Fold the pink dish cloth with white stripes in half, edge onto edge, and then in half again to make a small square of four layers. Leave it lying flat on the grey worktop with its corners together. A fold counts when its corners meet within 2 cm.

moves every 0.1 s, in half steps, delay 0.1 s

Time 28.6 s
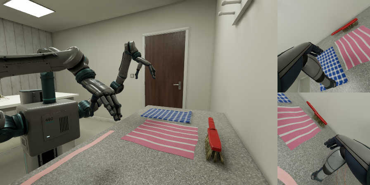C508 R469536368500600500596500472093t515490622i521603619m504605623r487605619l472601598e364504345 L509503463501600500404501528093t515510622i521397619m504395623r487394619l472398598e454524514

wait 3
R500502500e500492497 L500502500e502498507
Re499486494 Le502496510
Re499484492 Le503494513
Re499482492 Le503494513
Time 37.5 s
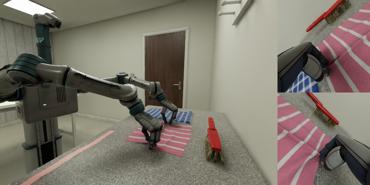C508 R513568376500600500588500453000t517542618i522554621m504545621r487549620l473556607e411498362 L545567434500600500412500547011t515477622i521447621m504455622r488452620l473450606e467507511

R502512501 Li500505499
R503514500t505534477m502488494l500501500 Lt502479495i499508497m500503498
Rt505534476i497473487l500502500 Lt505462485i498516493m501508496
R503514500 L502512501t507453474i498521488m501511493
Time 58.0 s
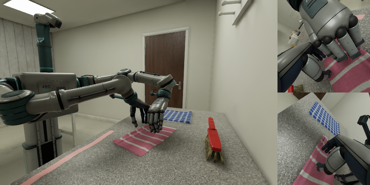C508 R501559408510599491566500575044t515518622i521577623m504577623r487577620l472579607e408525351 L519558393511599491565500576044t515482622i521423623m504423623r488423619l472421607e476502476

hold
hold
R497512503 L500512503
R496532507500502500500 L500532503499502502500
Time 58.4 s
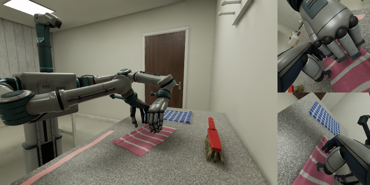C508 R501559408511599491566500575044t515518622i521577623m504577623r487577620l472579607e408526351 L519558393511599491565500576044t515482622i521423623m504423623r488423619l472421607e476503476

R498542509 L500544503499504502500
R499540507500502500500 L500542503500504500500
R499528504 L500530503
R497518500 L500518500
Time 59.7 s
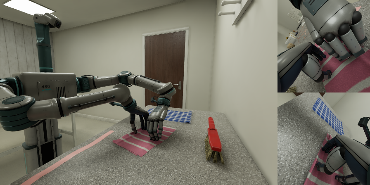C508 R500568410511599491567500574044t514518622i520577623m504577623r487577620l472579607e407530352 L519567393511599490567500574044t515483622i521424623m504423623r488423619l472421607e477506475

hold
Rt503500500i500499500m500498500r500498500l500499500 Lt501498500i500501500m500502500r500501500l500501500
R503512497499500502500t501504500i501495500m500495500r500494500l500495501 Lt500495500i500514499m500506500r500505500l500505501
Rm500495500 Ll500505501
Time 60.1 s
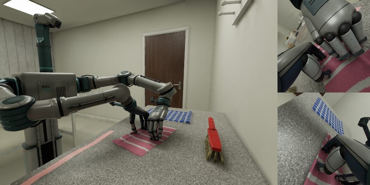C508 R500568410511599490567500574040t514520622i521576623m504574623r487574620l472576607e407530352 L519567393510599490567501574037t515480622i521430624m504427623r488425619l472424607e477506475

R504512498t501504500i500495500m500495500r500494500l500492501 Li500513499m500506500r500505500l500509501
R504512498502500501500t501504500i500495500m500494500r500494500l500495500 Lt501496500i500509499m500506500r500505500l500505500
Rt501504500i500494500m500495500r500494500 Lt501496500m500506500
Rt501504500i500494500m500494500r500494500l500498500 Lt501496500i500505499m500506500r500505500l500501500
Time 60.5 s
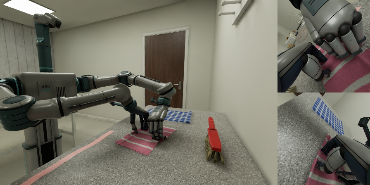C508 R501568410511599491567500574033t514523622i521572623m504568623r487567620l472570608e407530352 L519567393511599490567500574026t514478622i521440622m504434623r488431619l472430608e477506475

Rt501504500i500493500m500494500r500494500l500495500 Lt501495500i500505499m500506500r500505500l500505500
Rt501504501i500493500m500494500r500494500l500495500 L501512498t501495500m500506500
Rt501504500i500492499m500494500r500494500l500495500 Lt501495500i500504499m500506500r500505500
Rt501505500i500492499m500494500r500494500l500494500 Lt501495500i500504499m500506500r500504500l500506500
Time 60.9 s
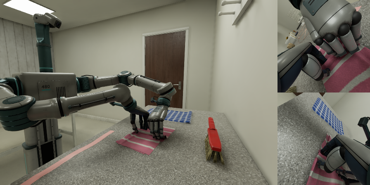C508 R500568410511599490567500574022t514526622i521565623m504561623r487560620l472565608e407530352 L519567393511599490567500574017t514475622i521445621m504441623r488436619l472435608e477506475

R503514497t501505500i500494499m500494500r500494500l500495500 Lt501494500i500504499m500506500r500505500
Rt501505500m500494499r500494500l500494500 Li500504499m500506500r500505500l500506500
R503512500t501505500i500496499m500494499r500494500l500494499 Lt501494500i500504499m500506500r500505500l500507499
Rt501505500i501496499m500495500r500494499l501494499 L503514500t502494500m500506500r500505500l500506499
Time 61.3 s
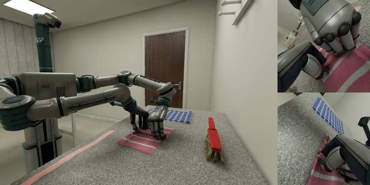C508 R500568410510599490567500574011t513530622i521558622m504554623r487552620l472557608e407530352 L519567393511599490567500574006t513471622i521450620m504449623r488443619l472442608e477506475

Rt502506500m500496500 Lt502494500r500505500l500505499
Rt502506500i500502500m500495500 Lt501493500r500505500l500502500
Rt502507500i500503501r500499500l500497499 L503512500t501492500r500505500
Rt502506500l500497499 Lt501496499r500505500l500504499
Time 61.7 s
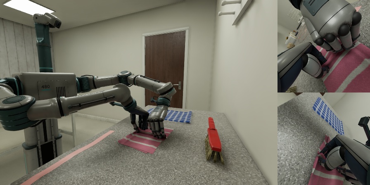C508 R500568410511599490567500574005t513534622i521558622m504549624r487548619l473553607e407530352 L519567393511599490567500575002t513468623i521451619m504451624r488449619l472447607e477506475

Rt502502500i500502501l500497499 Lt504477491i499510496m501507496
R504514498i500497499 Lt507462479i498519490m502512493
Ri500496499l500499500 Lt509454470i497523486m502515491
R503512500t502501500
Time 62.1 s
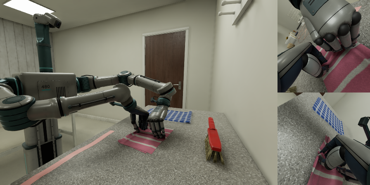C508 R500568410511599490567500574004t513535622i521557621m504549624r487548619l472550606e407530352 L519567393511599490567500574000t514465622i521452619m503452623r488452619l472451606e477506475

Ri500502501
Ri500498500 Lt508456470
L502512501t508456470
Ri500496499
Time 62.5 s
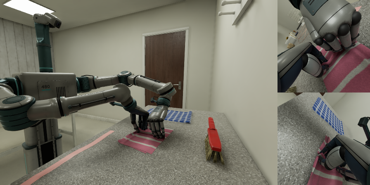C508 R500568410511599490567500574003t513534622i521555621m504549624r487548619l472550606e407530352 L519567393511599490567500574000t515464621i521451619m504452623r488452619l472451606e477506475

Ri500495499 L503514500
Ri500495499
Ri500495498 L503512500
Rt503514496i499494498m501495498
R504514498t506531486i498486494m501489495
Rt509544472i497478489m502485491
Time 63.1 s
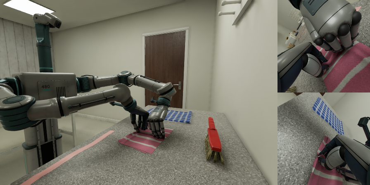C508 R500568410511599490567500574001t513535622i521551620m504550624r487548619l472550606e407530352 L519567393511599490567500574000t515464621i521451619m504452623r488452619l472451606e477506475

Rt509546469i497476487m500483490
R499514502
Rt510546469i497477487 Lt508456470
hold
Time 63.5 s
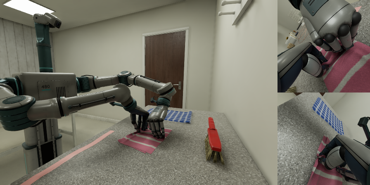C508 R500568410511599490567500574000t512537622i521549619m504551624r487548619l472550606e407530352 L519567393511599490567500574000t515464621i522450619m504452623r488452619l472451606e477506475

hold
R504510498t510546469 L504510501
R504496498 L504496501502502501500
R506476499503502503500i497476486 L507476501
R506444499504500498500 L508444499503502500500t508456470
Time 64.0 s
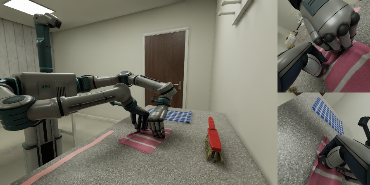C508 R501566409510599491567500574000t513538622i521550620m504552625r487548619l472550606e407529352 L520565393510599491567500574000t515464621i522450620m504452623r488452619l472451606e477505475

R504420498505500497500t510546468 L506418499505500497500t506461477i497521489m502513493
R505408497509500492500 L504408498510498490500t505468483i497517491m502511494
R507410495516498487500 L505412497516498487500t504471486i498516492m502510495
R511416493520498483500 L508416494518500484500t504470485
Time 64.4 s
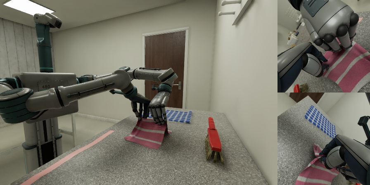C508 R503547409516599498566490574000t513538622i521550620m504552625r487548619l472550606e407523350 L521547394516599498567491574000t515463622i522450620m502453623r488452619l472451606e475496472

R512422492521498481500 L512420492521498481500m503508495
R511438493518498484500 L514436493518498484500t503476490i499514494m502507496
R509456495513498487500 L511454496515498489500
R508478496 L507480498
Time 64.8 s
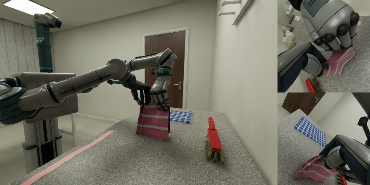C508 R505533408528595511563473573000t513538622i521550620m504552625r487548619l472550606e406523348 L524533393527596511564474573000t514463622i518449620m502451623r488452619l472451606e471489464

R506494499503500500500 L504494498503500497500
Li502514494
L500500500
hold
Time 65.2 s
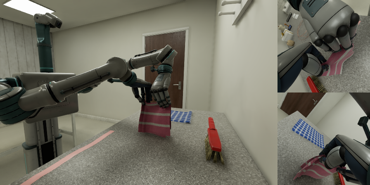C508 R506532408528595512563472572000t513538622i521550620m504552625r487548619l472550606e406523348 L524532393528595512563472572000t515463622i521449620m502452623r488452619l472451606e471488463

hold
R500502500
hold
R498504499 L498504499
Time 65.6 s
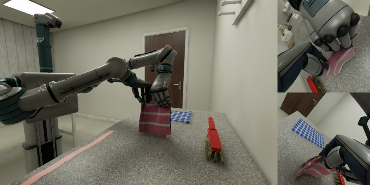C508 R506533408528595512563472572000t513538622i521550620m504552625r487548619l472550606e406523348 L524532393528595512563472572000t516463622i522449620m502452623r488452619l472451606e471488463

R489516494500500497500 L489516494
R477530484502500494500 L480530483501500498500
R459534461505500494500 L462532461504500495500e500500497
R445532438508500494500 L446530437506500492500e495496481
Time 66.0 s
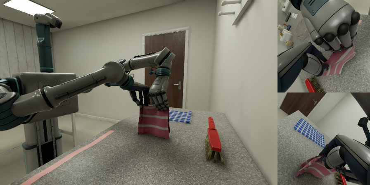C508 R501538404531594514562469572000t513538622i521550620m504552625r487548619l472550606e401529342 L520537389529595513563471572000t516463622i522449620m502452623r488452619l472451606e471488463

R435528425509500492500 L432528423508500491500
R430528421509500492500 L429528420509500492500
R436540426512498492500 L435538428512500489500
R443556434515498489500 L443554434513500487500
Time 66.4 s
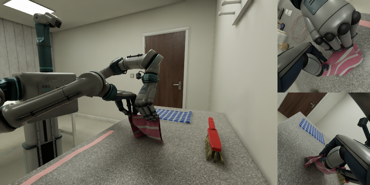C508 R488544388537591520560460569000t512538622i522550620m504552625r487548619l472550606e382540330 L506544373536591520560461570000t516463622i522449620m502452623r488452619l472451606e467486453

R449568439516500487500 L447566438516500487500
R452570445516500487500 L452568445516500487500
R457568451515500489500e420538493 L457566451514502486500
R467562462513500490500e435520493 L465560461512502489500
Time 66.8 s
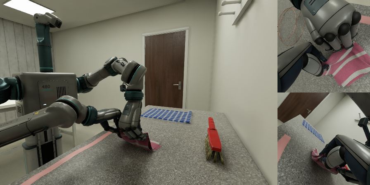C508 R477558377546584530555446564000t512538622i522550620m504552625r487548619l472550606e363552327 L496558361545584531556447564000t516463622i522449620m502452623r488452619l472451606e462489438

R476548472509500492500e455510494 L475548471509500492500
R487534481507500495500t510544470e473508498 L486532483505500494500t502477489i498513494
R493514489t507533482i498486493m501491494r500506501l498506502e486500499 L490514490t501486493i499505498m501500499r499494501l498494501
R494500495t504505496i499507501m500508497r499515501l498514502e494490495 L494498495t500503498i499489502m501486500r499484502l498484502
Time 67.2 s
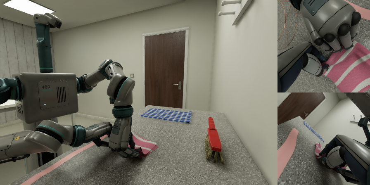C508 R474566372549580535553441561000t512538622i522551620m504553625r487549620l472551606e356553326 L492565356548580534553442561000t516463622i522449620m502452623r487451620l472449606e458493431

R492492494t502484501i499518503m500517499r499526501l500523501e492484491 L494490492500500500500t499515500i499481503m501479501r499478500l500478502
R490492490t503480501i499523503m501518499r501516500l501519500e490486490 L490490490t499518501i499478502m501480500r500484499l502483501
R487490484t501480501i500519501m501515499r501508499e486488491 L487490484i500486501m501486499r501492499l502489500
R484488482t500492500i500508500m500507499r501504499l501505499e485490493 L484490482t500505500i500494500r501494499l501494499
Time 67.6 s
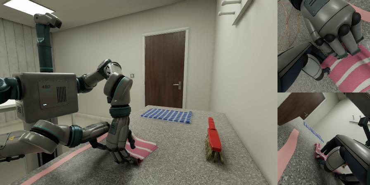C508 R472564370549580535553441561035t515522622i521573623m504572623r487571620l472574608e353550324 L490563354548580534553442561035t515478622i521427623m504429623r487430620l472427608e457493430

R486488483t500498500i500501500e485488493 L484488482i500499500
R486490486t500501500e485486493 L484490484
R492494491t500501500i500499500e491490495 L492494491
hold
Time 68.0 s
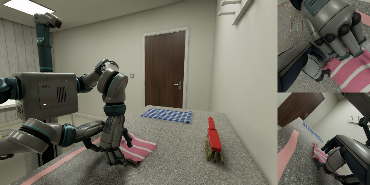C508 R469562367549580535553441561039t515521622i521575623m504574623r488574620l472576607e350548323 L487561351548580534553442561038t515479622i521426623m504426623r487426619l473424607e455493427

hold
R500500500
R498496499 L500496500499500502500
R497482500493498505500 L500482503493500505500
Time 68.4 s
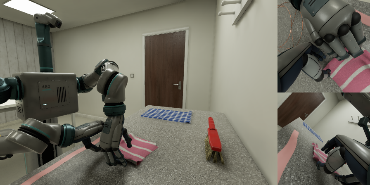C508 R469562367549580535553441561038t515521622i521574623m504574623r488574620l472576607e350548323 L487561351548581534554442562038t515479622i521426623m504426623r487426619l473424607e455493427

R494464501487498513500t500493500i500506500m500506500r500507500l500507499 L502464510487500510500t500506500i500494500m500494500r500494500l500494499
R483442496479500519500t500489500i500511500m500511500r500511500l500509498 L507442529480498517500t500511500i500489500m500489500r500489500l500491498
R469428487474500522500l500509498 L510428547475498524500l500491498e546464595
R452428476472500524500 L512426567471500525500e551470617
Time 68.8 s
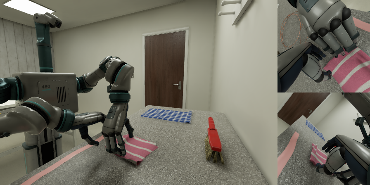C508 R465551365538589523559457569057t515512622i521584623m504584623r488584620l472584606e352536319 L488550356538590523559458569056t515488622i521416623m504417623r487416619l473416606e462486440

R443436466472500524500 L518436582472500524500e545480628
R435448456477500522500 L520448592477500522500e535492627
R428456448479500519500 L525456599481500520500e527504624
R424464447486500514500 L525464601486500514500
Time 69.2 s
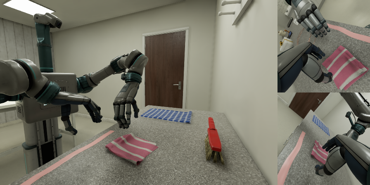C508 R451539355524597506564480574060t515510622i521585623m504585623r488585620l472586605e346524316 L491538374524597505564481574060t515490622i521415623m504415623r487415619l473413605e469484468

R427470447490498510500 L525472601491500511500
R435480454495498506500 L519480586495500506500
R451486462 L518488567
R474494478 L510496535
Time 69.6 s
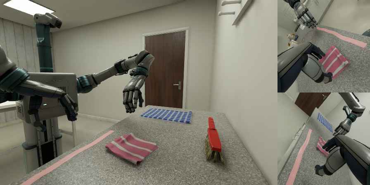C508 R437534345520598501565486575060t515510622i521585623m504585623r488585620l472586605e334519317 L495533393519598499565488575060t515490622i521415623m504415623r487415619l473413605e469485486

L505500512
R500502497499500502500 L502502501
hold
hold
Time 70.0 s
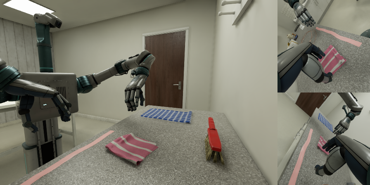C508 R436534344519598500565487575060t515510622i521585623m504585623r488585620l472586605e333519317 L496533394519598500565488575060t515490622i521415623m504415623r487415619l473413605e469485487

L514512486497488500500t500495500i500507500m500506500r500506500l500505501
L530526470497474500500t500489500i500513500m500512500r500513500l500511502
L538534464496468499500t500489500i500513500m500512500r500512500
L539536462494464498500i500505500m500510500r500505500l500507501
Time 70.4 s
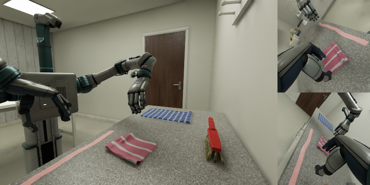C508 R436534344519598500565487575060t515510622i521585623m504585623r488585620l472586605e333519317 L501538389519598501553489584040t515481622i521426623m504426623r487426619l473423607e470486484

L535536467494464498500t500496500i500505500m500505500r500505500l500506501
L533536470494464498500t500497500i500503500
L529534472494464498500t500502500i500502500m500501500r500503500
L527534473494462498500t501493498i500506499m500503499e501500486
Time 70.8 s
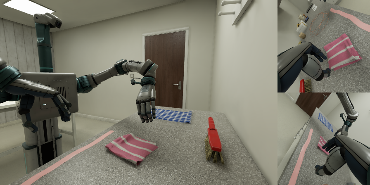C508 R436534344519598500565487575060t515510622i521585623m504585623r488585620l472586605e333519317 L509546382519598502525493597032t515478622i521431623m504431623r487430619l473428608e471486479

L522534477494462498500t500497500i500501500m500501500
L519534480493464496500t501490498i500504500m500502500
L516532484493464496500t500501501i500498501m500499501
L514532486494462498500t499502501i500498500
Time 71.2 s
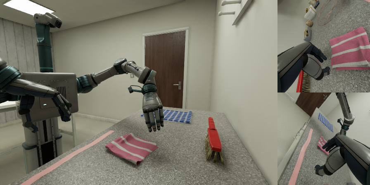C508 R436534344519598500565487575060t515510622i521585623m504585623r488585620l472586605e333519317 L513553378520598503497497600024t516472621i521433623m504432623r487430619l473429608e470484476

L509532489496464499500
L508532491494466498500
L504526495495470496500
L501520498497476497500
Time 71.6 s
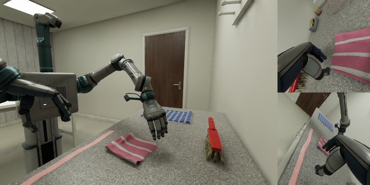C508 R436534344519598500565487575060t515510622i521585623m504585623r488585620l472586605e333519317 L515559376520598505475500597028t515474622i521431623m504431623r487430619l473429608e466477468

L500510500498488499500
hold
hold
L500502500500500500500
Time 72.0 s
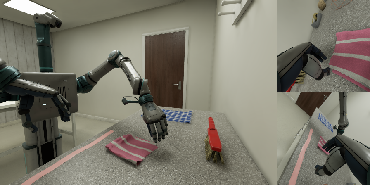C508 R436534344519598500565487575060t515510622i521585623m504585623r488585620l472586605e333519317 L515561376520598505470501595028t515474622i521431623m504431623r487430619l473429608e464475465

L500512503
L499524507
L502530507
L502528504
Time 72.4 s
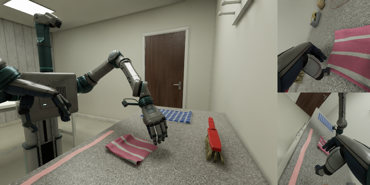C508 R436534344519598500565487575060t515510622i521585623m504585623r488585620l472586605e333519317 L515565377520598505470501595028t515474622i521431623m504431623r487430619l473429608e464476464

L502518501
L500510500
L500506500
L502506501
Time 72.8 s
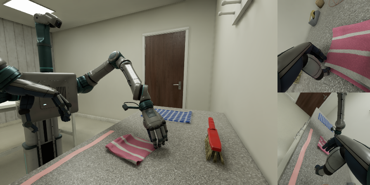C508 R436534344519598500565487575060t515510622i521585623m504585623r488585620l472586605e333519317 L515567377520598505470501595028t514474622i521431623m504431623r487430619l473429608e465477463

Lt501500500
hold
L502506501
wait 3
L502508501502500501500t501500500
Lt501495499i500502500m500502499r500506500l500506500
L504506501t502484495i500507498m500505498
